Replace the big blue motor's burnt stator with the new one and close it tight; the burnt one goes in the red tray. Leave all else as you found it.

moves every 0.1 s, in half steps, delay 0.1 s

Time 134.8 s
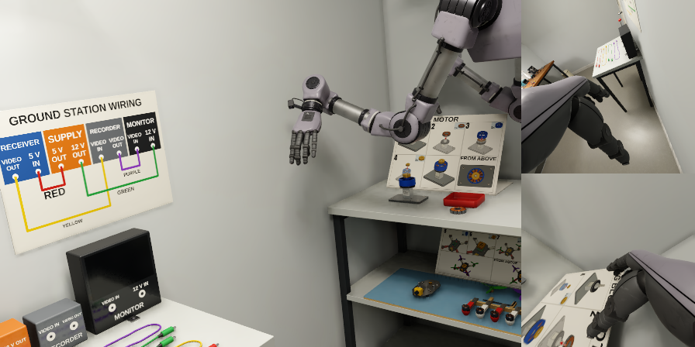C511 R657555747500600500425500567096t515488623i526605624m505606625r484606622l460602603e727554691 L528563628491600503539500592096t515512623i526395624m505394625r484394622l460398603e606548612

hold
B499502500
B498509500
B496518500
B494528500
B492536500
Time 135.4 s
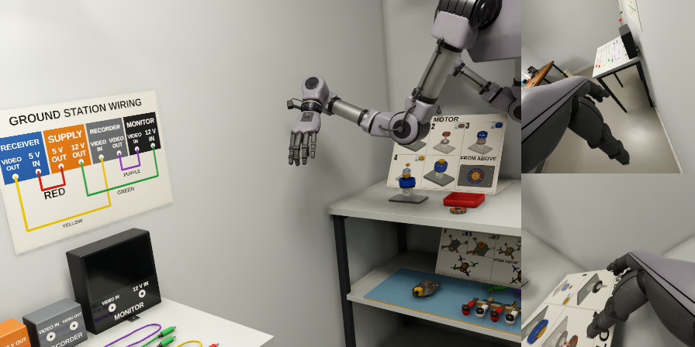C511 R655554743500600500425500567096t515488623i526605624m505606625r484606622l460602603e724554686 L525563624491600503539500592096t515512623i526395624m505394625r484394622l460398603e602548606

B491545500
B489551500
B488557500
B486563501
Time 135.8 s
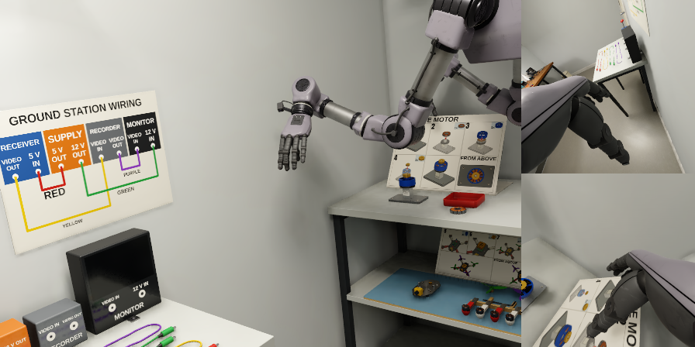C511 R645554726500600500425500567096t515488623i526605624m505606625r484606622l460602603e713554668 L516563608491600503539500592096t515512623i526395624m505394625r484394622l460398603e592548588

B486567501
B485570500
B485573500
B484574500
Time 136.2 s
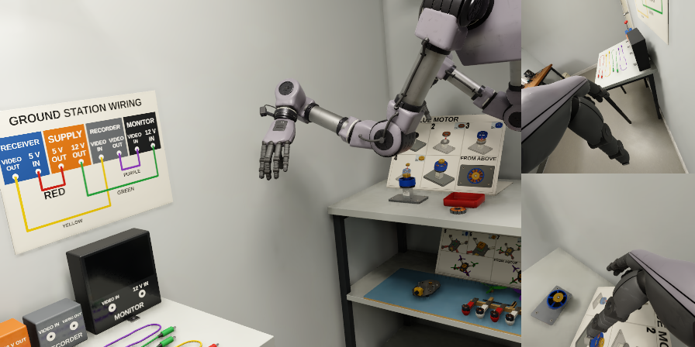C511 R631554702500600500425500567096t515488623i526605624m505606625r484606622l460602603e699554642 L502564583491600504539500592096t515512623i526395624m505394625r484394622l460398603e578548562

B485571501
B485570500
B486567500
B486562500
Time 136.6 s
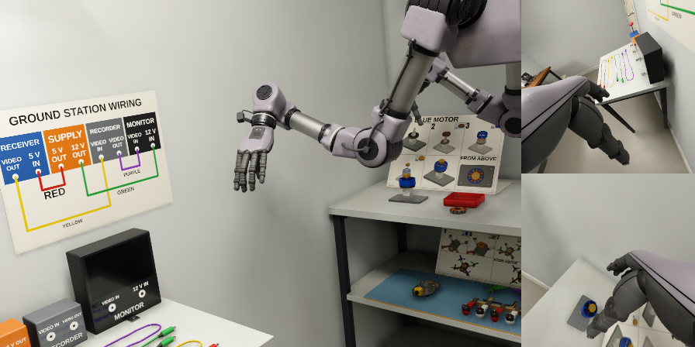C511 R616555675500600500425500566096t515488623i526605624m505606625r484606622l460602603e684554617 L487563556491600503538500592096t515512623i526395624m505394625r484394622l460398603e563548537

B488557500
B489552500
B491543500
B492535501
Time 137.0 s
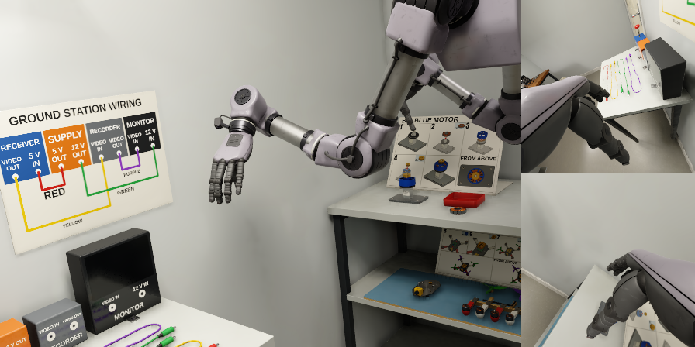C511 R604555655500600500425500566096t515488623i526605624m505606625r484606622l460602603e673554598 L475563536491600503538500592096t515512623i526395624m505394625r484394622l460398603e552548518

B494527501
B496518500
B498508500
hold
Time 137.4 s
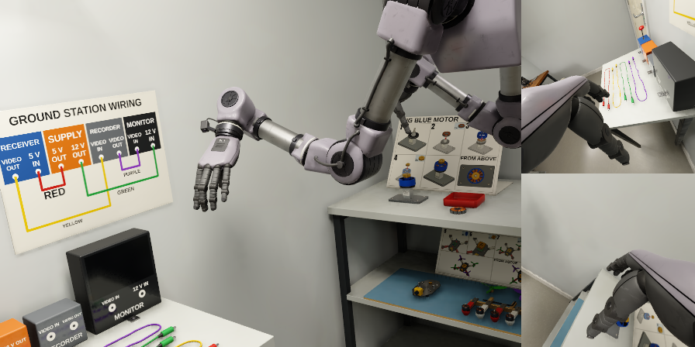C511 R599555646500600500425500566096t515488623i526605624m505606625r484606622l460602603e669554590 L470563527491600503538500592096t515512623i526395624m505394625r484394622l460398603e548548510

hold
hold
hold
hold
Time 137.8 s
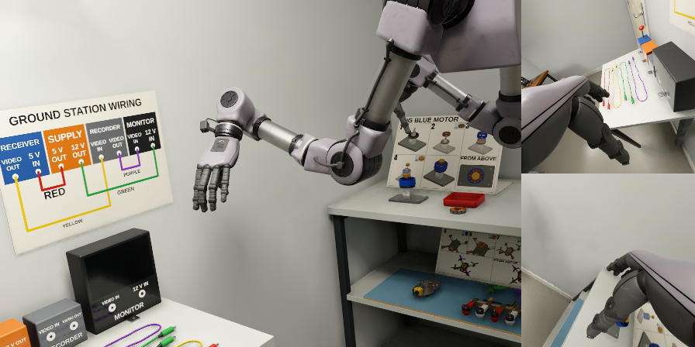C511 R599555646500600500425500566096t515488623i526605624m505606625r484606622l460602603e669554590 L470563527491600503538500592096t515512623i526395624m505394625r484394622l460398603e548548510

hold
Rr501484501l501495502
Rr504456492l506472506
Rr505439464l512444490
Rr503455448l511444461
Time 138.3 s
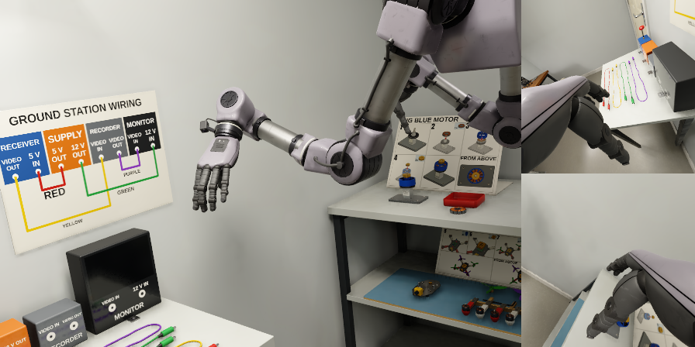C511 R599555646500600500425500566096t515488623i526605624m505606625r488558610l467568608e669554590 L470563527491600503538500592096t515512623i526395624m505394625r484394622l460398603e548548510

Rr501481459l505470454
Rl501494472
Rr500499494l500501489
Rt500501500i500499500m500499500r500501496l500500495
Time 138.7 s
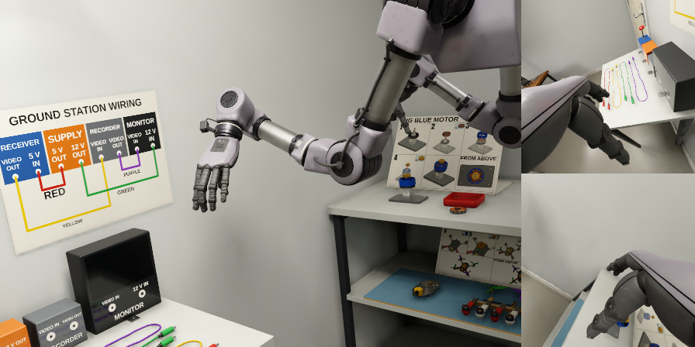C511 R599555646500600500425500566096t515488623i526605624m505606625r489539569l473538563e669554590 L470563527491600503538500592096t515512623i526395624m505394625r484394622l460398603e548548510

R504508510t500504501i500496501m500495500r500501497l500500497
R512516525t500507501i499493501m500492500
R522532546t500509501i499491501m500490500
R530546565t500510500i499490500m500490500
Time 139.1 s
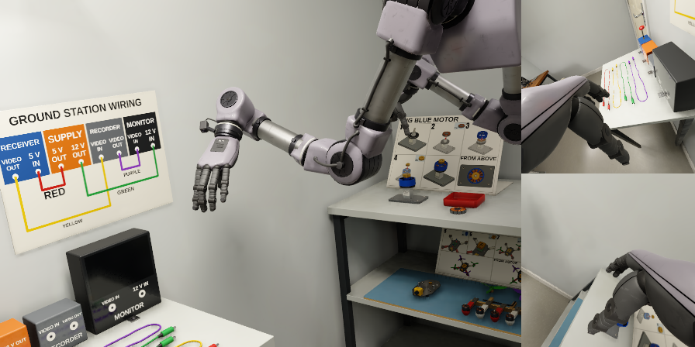C511 R601558651500600500425500566087t515495624i525597626m505598625r489540566l473538560e678550596 L470563527491600503538500592096t515512623i526395624m505394625r484394622l460398603e548548510

R534556574t500511500i499490500m500490500
R537560580t500511500i499490500m500490500
R538562581t500511500i499490500m500489500
R538562581t500511500i499490500m500489500
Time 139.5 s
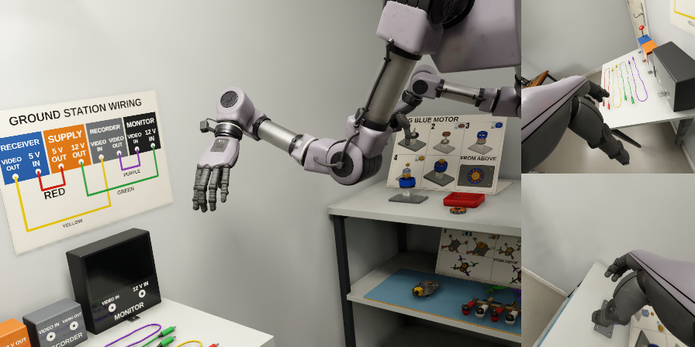C511 R609570666500600499425501566060t515509624i524584626m505585625r489540566l473538560e693539606 L470563527491600504538500592096t515512623i526395624m505394625r484394622l460398603e548548510

R537560580t500511500i499490500m500489500
R535560579t500510500i499490500m500490500
R537560580t500503500i499494500m500495500
R535562579t500502500i500497500m500497500
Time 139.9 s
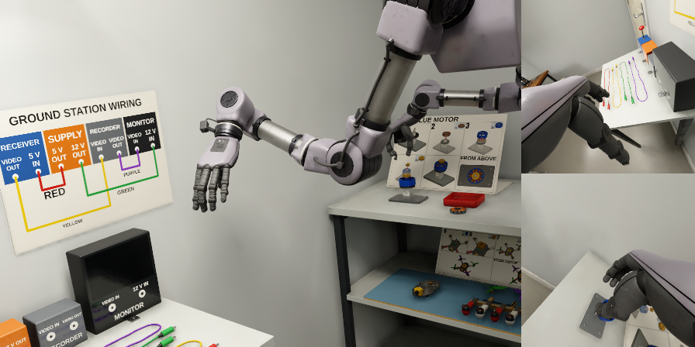C511 R616582683500600499425501566037t515520624i523572626m505572625r489540566l473538560e694535611 L470563527491600503538500592096t515512623i526395624m505394625r484394622l460398603e548548510

R531554569i500498500
R525546558t500510498i500494498m500495498r500500499l500500499
R519534541t500501500i500500499m500499500r500499500l500500499
R513524527t500500501i500502500r500500501l500500501
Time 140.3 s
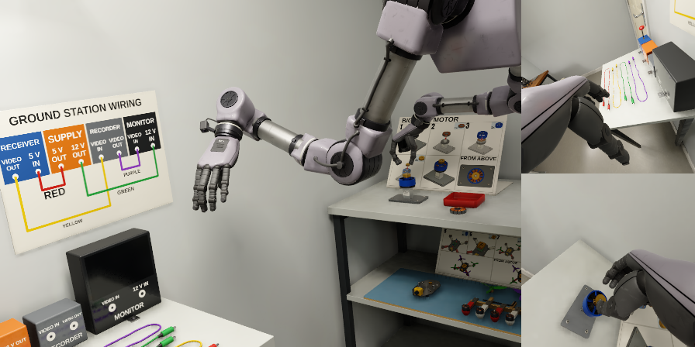C511 R622592695500600499425500566028t515525624i522568624m505569624r489540566l473538559e688536614 L470563527491600503538500592096t515512623i526395624m505394625r484394622l460398603e548548510

R506512514t500497501r500500501l500500501
hold
hold
R500500500
hold
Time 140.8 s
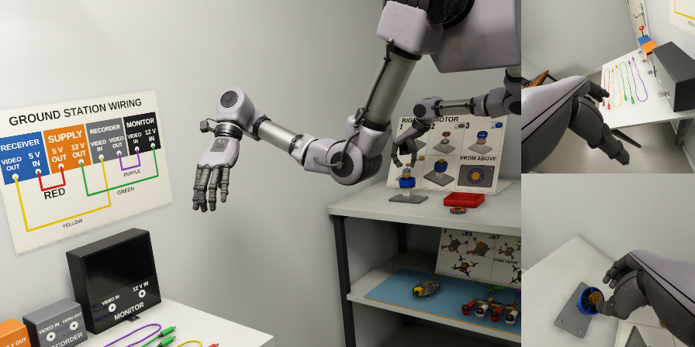C511 R623593697500600500425500566033t515523625i523571625m505570625r489540566l473538560e687536615 L470563527491600503538500592096t515512623i526395624m505394625r484394622l460398603e548548510

hold
R500518500
R500534497
R500542497
R501534499
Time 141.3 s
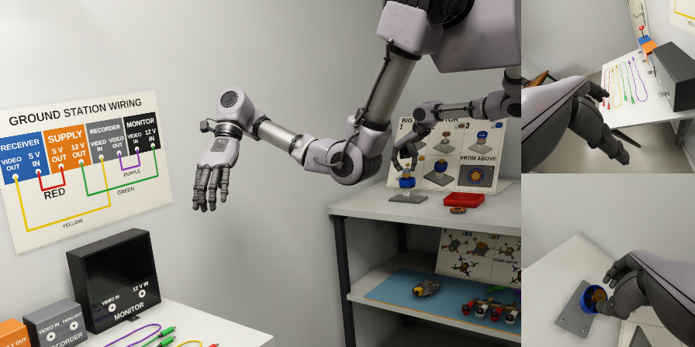C511 R623599696500600500425500566033t515523625i523571625m505570625r489540566l473538560e685539613 L470563527491600503538500592096t515512623i526395624m505394625r484394622l460398603e548548510

R500524500
R499516501
R487506510
R483502520
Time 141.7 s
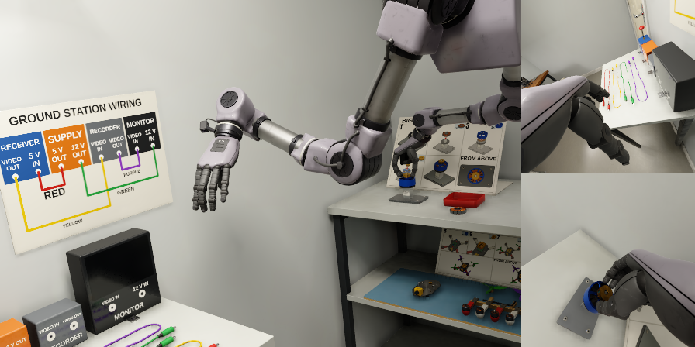C511 R622602697500600500425500566033t515522625i523571625m505570625r489540566l473538560e681540613 L470563527491600503538500592096t515512623i526395624m505394625r484394622l460398603e548548510

R493500530
R515498534500502500500t500505499
R543498511501510501500t499510499
R553498476501516501500t500510499
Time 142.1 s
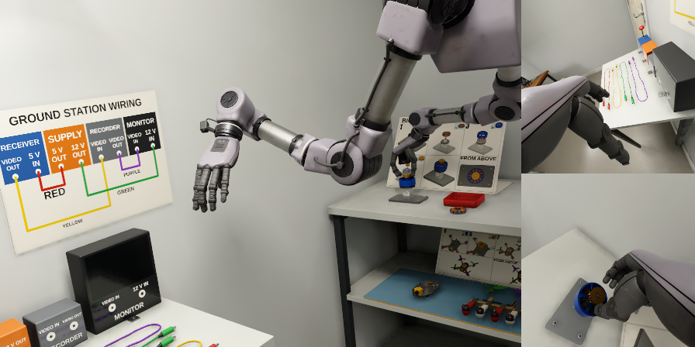C511 R624602702500600500427500568034t515522624i523571625m505570625r489540566l473538560e680539616 L470563527491600504538500592096t515512623i526395624m505394625r484394622l460398603e548548510

R525504454500512500500t500502500
R479500455t500499500
R452500454
R454504453499502499500i499494499
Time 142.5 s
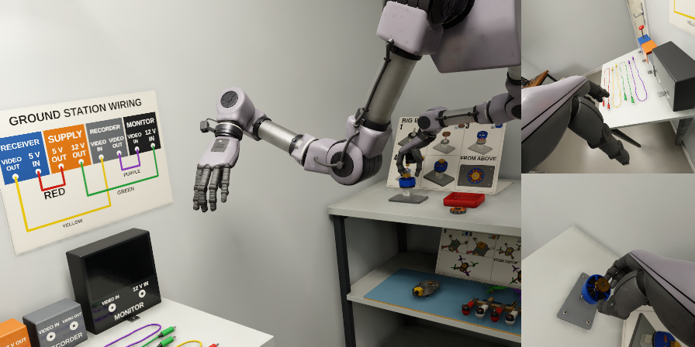C511 R625602695499600501431499572035t515524624i523576626m505571625r489540566l473538560e687539611 L470563527491600504538500592096t515512623i526395624m505394625r484394622l460398603e548548510

R456504494499508499500i500495499
R460504539499516499500i500499500m500493498
R485498555m500497499
R519498538500506500500m500499500
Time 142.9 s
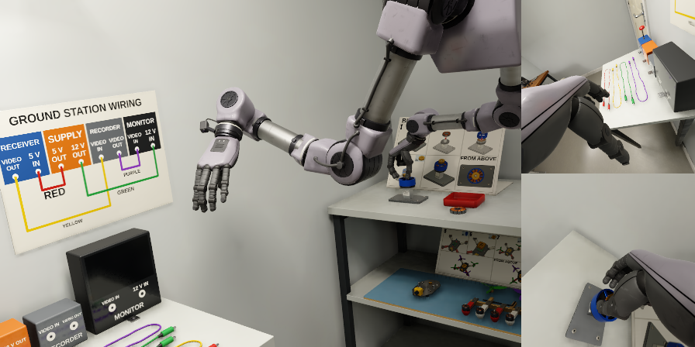C511 R617602697500600500437500577034t516521624i523570625m505570625r489540566l473538560e675544610 L470563527491600503538500592096t515512623i526395624m505394625r484394622l460398603e548548510

R540500530m500501500
R546498533t494502500
R555496509501506499500t492507499m500501500
R550496471501514501500t495510499
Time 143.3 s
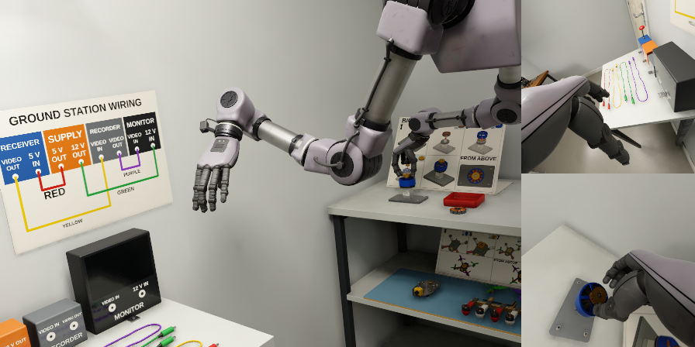C511 R625602702500600500439500579035t515521625i523571625m505571625r489540566l473538560e681541613 L470563527491600504538500592096t515512623i526395624m505394625r484394622l460398603e548548510

R516504449500512500500t499503499
R472502460500506500500t501500500
R443500464
R444502460i499493499
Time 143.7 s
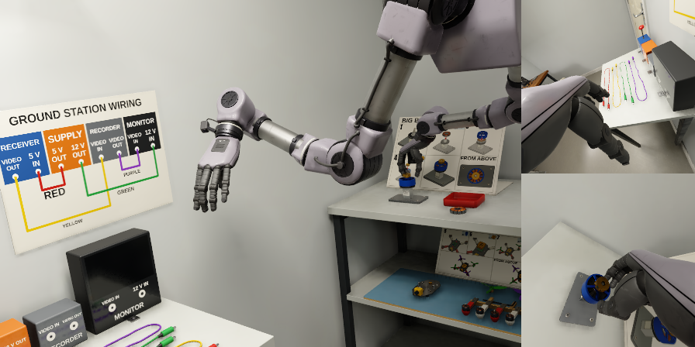C511 R624602694500600500444500583036t514523624i523574626m505574626r489540566l473538560e684543607 L470563527491600504538500592096t515512623i526395624m505394625r484394622l460398603e548548510

R455502501500508500500i499494499
R467502546500516500500i500499500m500493499
R494498555500512500500i500501500m500497500
R525498535m500499500
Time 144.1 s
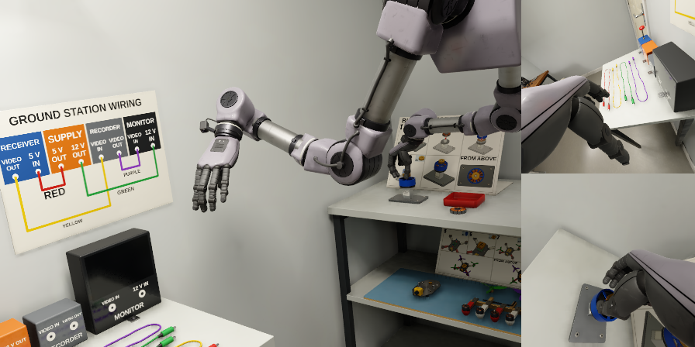C511 R617602698500600500450500587034t516521624i523570625m505570625r489540566l473538560e673546609 L470563527491600503538500592096t515512623i526395624m505394625r484394622l460398603e548548510

R544500523m500501500
R550500526501502499500
R555498500501508499500t492508499
R545496462500514500500t494511499
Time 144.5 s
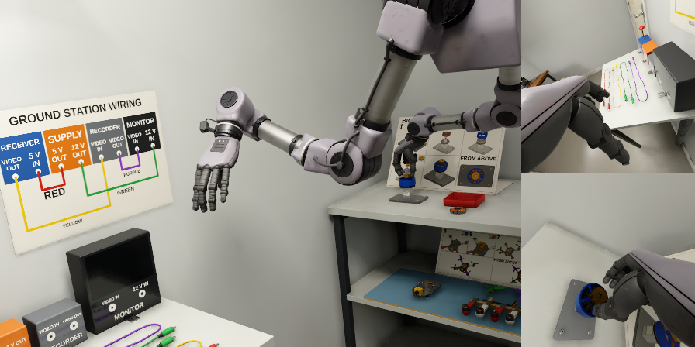C511 R626602701500600500453500588035t515521625i523571625m505571625r489540566l473538560e679543610 L470563527491600504538500592096t515512623i526395624m505394625r484394622l460398603e548548510

R509502447500512500500t499504500
R467502465t501500500
R440500473
R439502471499500501500i499494499
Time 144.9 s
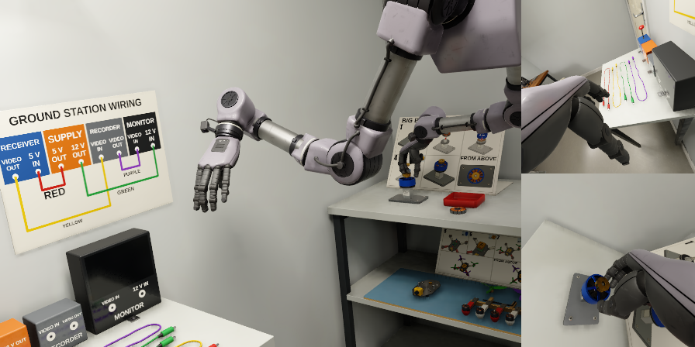C511 R623602694500600501458500591035t514524624i523574626m505574626r489540566l473538560e681546605 L470563527491600504538500592096t515512623i526395624m505394625r484394622l460398603e548548510

R456502508499508501500i500495499m500496499
R474502547499516499500i500499500m500494499
R504498554t500499500
R530498532500506500500
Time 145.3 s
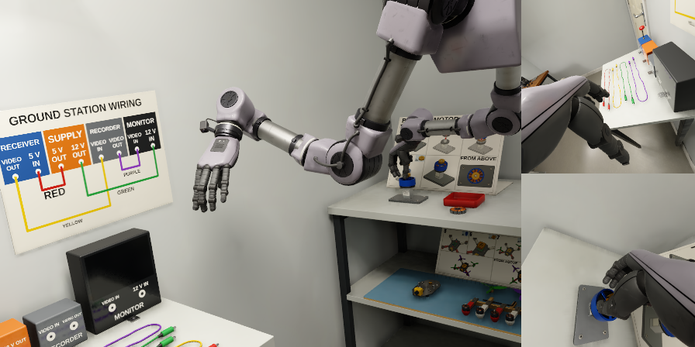C511 R617602699500600500465500594033t516522624i523570625m505570625r489540566l473538560e670547607 L470563527491600504538500592096t515512623i526395624m505394625r484394622l460398603e548548510

R550502517
R554500516m500501500
R551498491503508497500t492508499
R535496455501514499500t495510499
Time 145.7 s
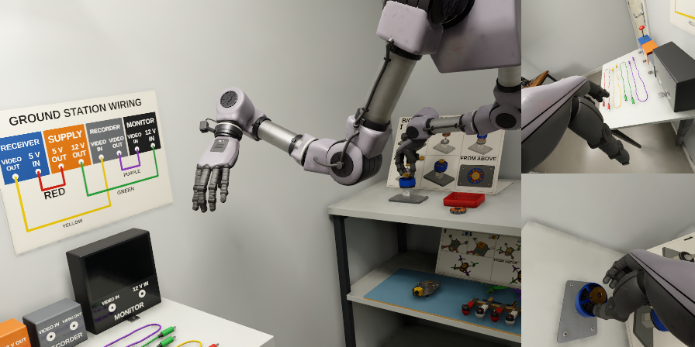C511 R627602701500600500468500595035t515521624i523570625m505571625r489540566l473538560e678545608 L470564527491600504538500592096t515512623i526395624m505394625r484394622l460398603e548548510

R499504446500512500500t499503500
R463500472t501500500
R436500483t502499500
R435502481499502501500
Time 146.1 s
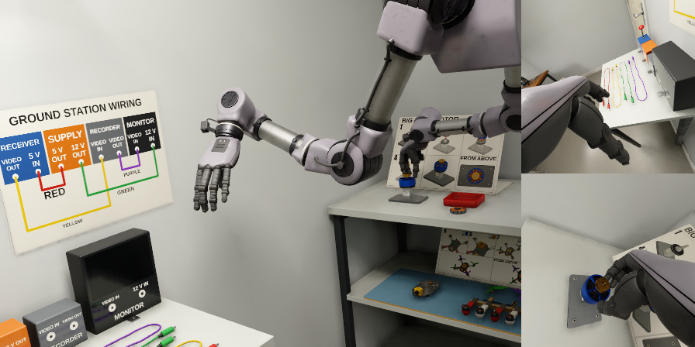C511 R623602694500600501474499596036t514523624i523574626m505574626r489540566l473538560e677548603 L470563527491600504538500592096t515512623i526395624m505394625r484394622l460398603e548548510

R458502515499510501500i500495499m500496499
R484502551500516500500i500499500m500494499
R514498552
R534498525500504500500i500501500m500500501
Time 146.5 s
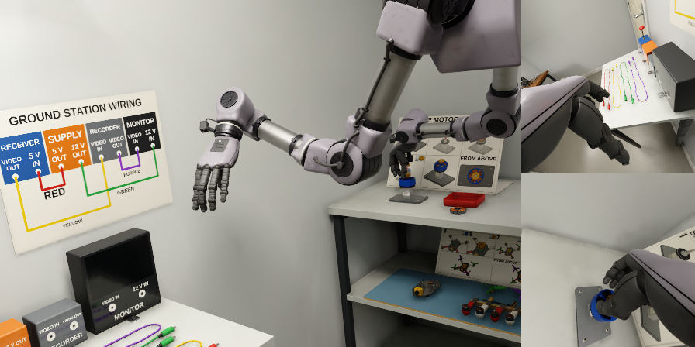C511 R618602700500600500481500598033t516522624i523570625m505570625r489540566l473538560e667548606 L470563527491600504538500592096t515512623i526395624m505394625r484394622l460398603e548548510

R550500509i500501500m500501500
R555500509500502497500t495502500
R551500482500508497500
R530498451500514500500t494511499
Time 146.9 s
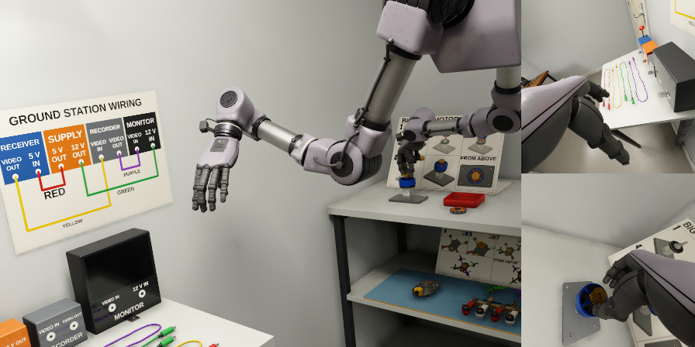C511 R627602700500600500484500599035t515521625i523571625m505571625r489540566l473538560e676546607 L470564527491600504538500592096t515512623i526395624m505394625r484394622l460398603e548548510

R491502449500512500500t498503499
R457502478t501500500
R433498494i500498500
R432500493499500501500i499494499
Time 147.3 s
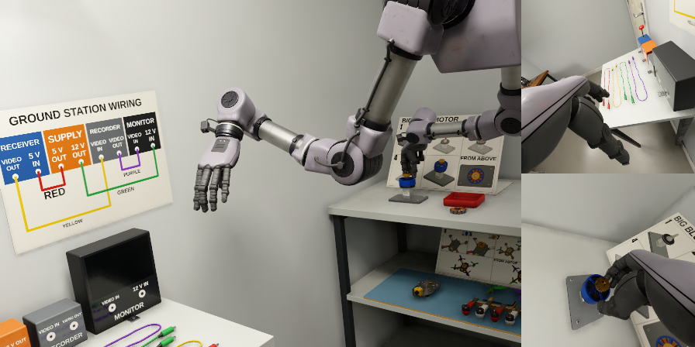C511 R622602694500600500490500600036t515523624i523574626m505574626r489540566l473538560e672550602 L470563527491600504538500592096t515512623i526395624m505394625r484394622l460398603e548548510

R459502522499508501500i500495499m500496499
R490502554500516500500i500499500
R522498549
R540498516500504500500
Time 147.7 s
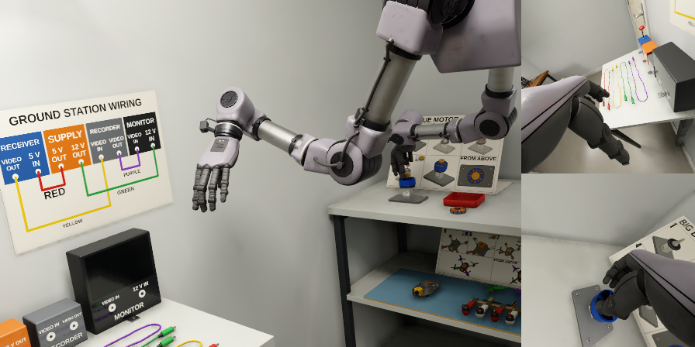C511 R618602701500600500497500600033t516522625i523570625m505571625r489540566l473538560e663549606 L470563527491600504538500592096t515512623i526395624m505394625r484394622l460398603e548548510

R551502502
R555502500500502497500t494501499
R548500474500508497500
R523498447501514499500t493511498
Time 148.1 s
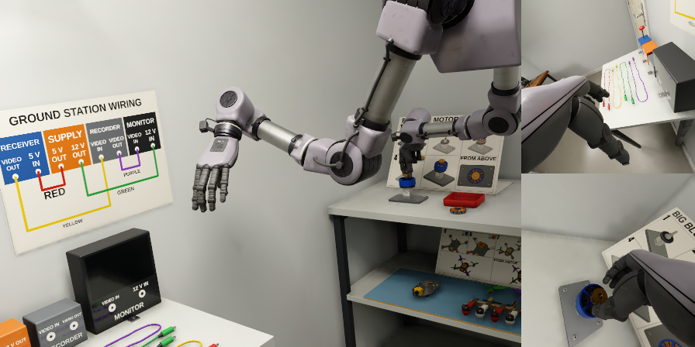C511 R628602699500600500501500600035t515520624i523570625m505570625r489540566l473538560e672548605 L470564527491600504538500592096t515512623i526395624m505394625r484394622l460398603e548548510

R484500451500512500500t499504500
R457500487t501501500
R459498516t502499501
R476500522
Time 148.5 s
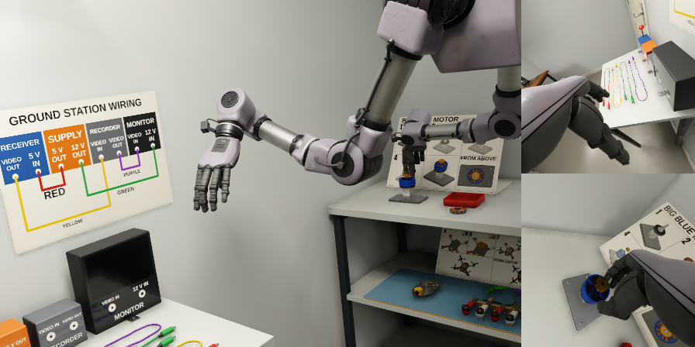C511 R623601694500600500506500600034t515523624i523573626m505571625r489540566l473538560e668550602 L470563527491600503538500592096t515512623i526395624m505394625r484394622l460398603e548548510

R497502517i500496499
Ri500499500
hold
hold
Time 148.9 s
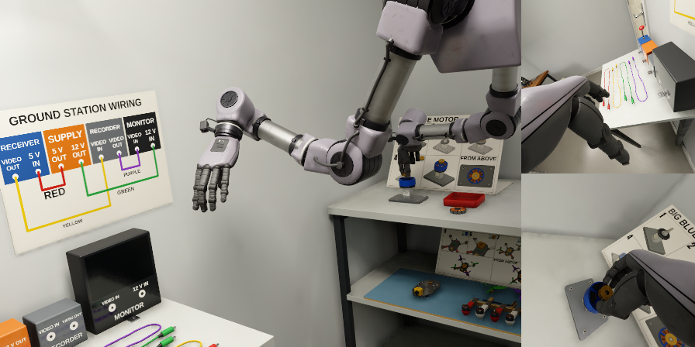C511 R622602696500600500506500600032t515523625i523570625m505570625r489540566l473538560e667550604 L470563527491600503538500592096t515512623i526395624m505394625r484394622l460398603e548548510

R502500516i500501500
R506500528
R522498526
R536498509
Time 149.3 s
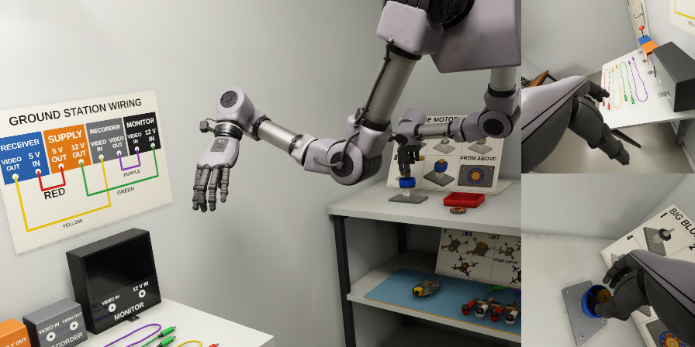C511 R624602700500600499506501600041t516514625i523571625m505570625r489540566l473538560e667548606 L470563527491600503538500592096t515512623i526395624m505394625r484394622l460398603e548548510

R535500475t499510498
R516498446t500510498
R482502452t500503499
R454500487t500499500
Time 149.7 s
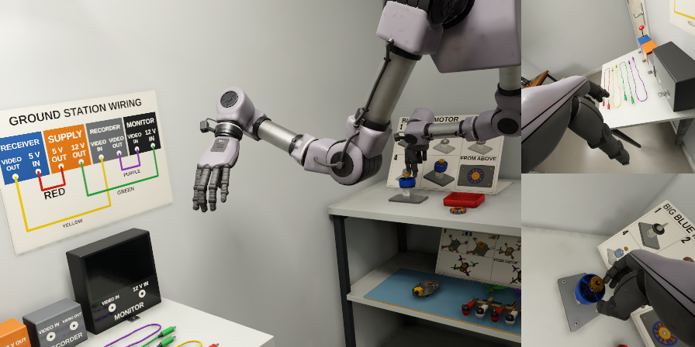C511 R628602693501600500506500600032t515525624i523573626m505570625r489540566l473538560e674549601 L471564527491600503538500592096t515512623i526395624m505394625r484394622l460398603e548548510

R432498504t500498501
R431502503i499494500
R464502526i500495500
R498502554i500499500m500494499
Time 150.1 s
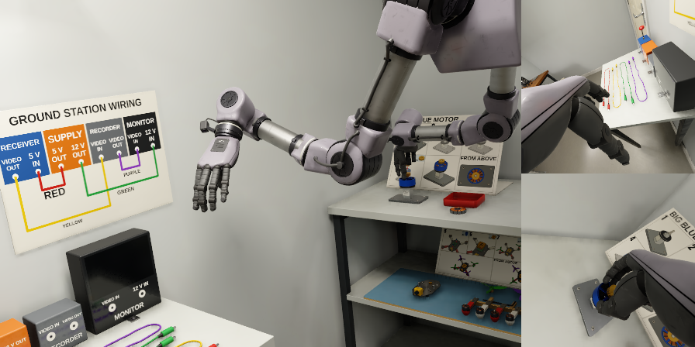C511 R617602695500600500506500600034t515523624i523570626m505572625r489540566l473538560e661551603 L470563527491600503538500592096t515512623i526395624m505394625r484394622l460398603e548548510

R529498548
R541498515
R549502495m500501500
R555502495
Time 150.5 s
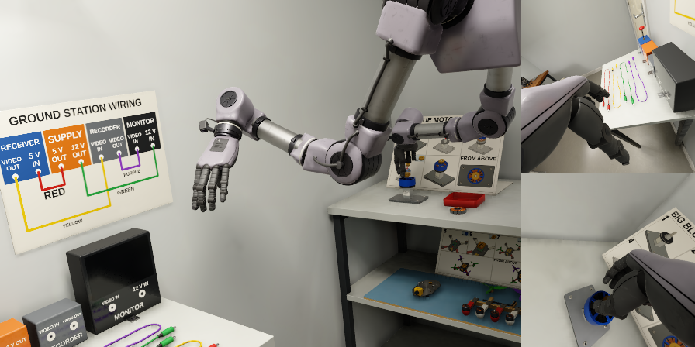C511 R622602700499600500506501600038t522517625i523571626m505570625r489540566l473538560e666549606 L470563526491600503538500592096t515512623i526395624m505394625r484394622l460398603e548548510

R546500472t492507499
R522498449t494511498
R482502455t499504499
R453500485t501500500
